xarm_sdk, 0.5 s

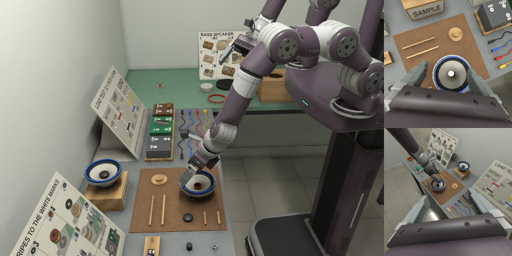R 369 -86 380, 65 54 -54, 73 -64 23, 94. L 562 170 123, 39 -30 -87, -61 -79 1, 94. Base. Camera 648 960 788, -10 -84 -53, -99 13 -2
right.set_servo_cartesian([368.6, -86.2, 379.9, 156.6, -53.9, 67.8])
right.set_gripper_position(850)
left.set_servo_cartesian([561.8, 170.2, 122.6, 179.6, -29.5, -37.3])
left.set_gripper_position(850)
base.move(0.0, 0.0, 0.0)

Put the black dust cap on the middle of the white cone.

right.set_servo_cartesian([369.2, -85.3, 379.6, 156.5, -53.9, 67.9])
left.set_servo_cartesian([590.9, 254.3, 87.0, 179.3, -34.8, -25.9])
left.set_gripper_position(525)
base.move(-0.1, 0.0, 0.0)
